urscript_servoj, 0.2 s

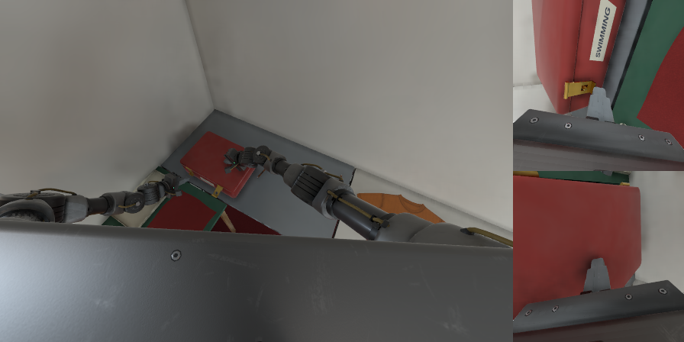R joints 42 -13 -60 34 -26 -14 -66, 572 180 121, 33 64 -69, 31 62 72, 0. L joints 30 53 -94 75 18 -1 -23, 487 388 64, 68 -34 -65, -58 30 -76, 0. Torso joints 943. Base. Head 3 61. Camera 111 2 861, 49 3 -87, 5 -100 0
servoj([0.7244, -0.2258, -1.0438, 0.5944, -0.4466, -0.2471, -1.1507]) # right
rq_move(255) # right
servoj([0.5294, 0.9330, -1.6353, 1.3147, 0.3155, -0.0229, -0.4037]) # left
rq_move(255) # left
set_torso([0.943])
set_base([0.000, 0.000, 0.0000])
set_head([0.0534, 1.0659])

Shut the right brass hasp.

servoj([0.7424, -0.2648, -1.0487, 0.4946, -0.4402, -0.2074, -1.1667]) # right
servoj([0.5520, 0.9921, -1.6432, 1.4435, 0.2607, -0.1061, -0.4094]) # left
rq_move(254) # left
set_base([0.000, 0.000, 0.0006])
